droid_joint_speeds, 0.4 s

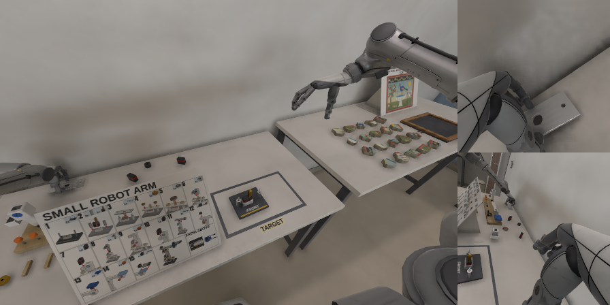R joints 66 84 -48 81 136 -78 -42, 619 -427 353, -10 25 -96, 49 85 17, 104, tips 9 -10 133, 25 112 135, 6 113 135, -11 113 131. L joints 64 61 -98 50 99 -20 18, 757 632 17, 2 1 -100, -98 -20 -2, 26, tips 15 -21 122, 17 -81 123, 7 -47 73, -11 -45 65. Torso joints 671. Base. Camera 139 -17 638, 74 -15 -66, -20 -98 0

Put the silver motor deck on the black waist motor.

[0.00, 0.00, 0.00, 0.00, 0.00, 0.00, 0.00, 0.00, 0.000, 0.000, 0.000, 0.000, 0.000, 0.000, 0.000, 0.000, 0.000, 0.000, 0.000, 0.000, 0.13, 0.09, -0.13, 0.14, 0.02, -0.01, 0.07, 0.89, 0.000, -0.011, -0.004, 0.002, 0.008, -0.003, 0.000, -0.003, -0.005, 0.000, 0.000, -0.002, 0.001, 0.000, 0.000, 0.000]
